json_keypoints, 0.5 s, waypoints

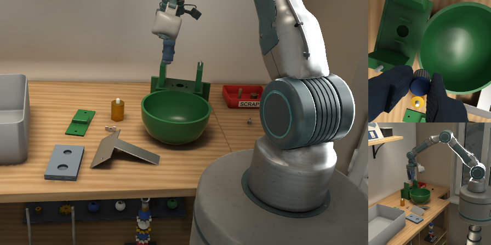R 558 328 227, -1 1 -100, -99 -12 1, 22. Base. Camera -701 149 741, 86 8 -50, 14 -99 9
{"arm": {"points": [559.4, 327.4, 347.3, 578.9, 330.9, 227.0, 536.8, 325.7, 227.5]}, "base": [0.0, 0.0, 0.000]}

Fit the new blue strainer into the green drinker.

{"arm": {"points": [622.7, 291.1, 271.4, 640.7, 293.6, 151.4, 604.2, 290.4, 151.4]}}
